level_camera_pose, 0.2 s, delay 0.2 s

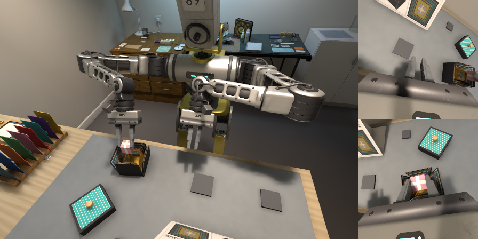R -230 483 407, -5 80 -60, -100 1 10, 35. L 13 480 383, -20 78 -59, -98 -17 10, 14. Base. Camera 634, -5 68 73, 100 7 0
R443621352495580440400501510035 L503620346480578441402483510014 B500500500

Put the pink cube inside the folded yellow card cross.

R443623352495580440400501510025
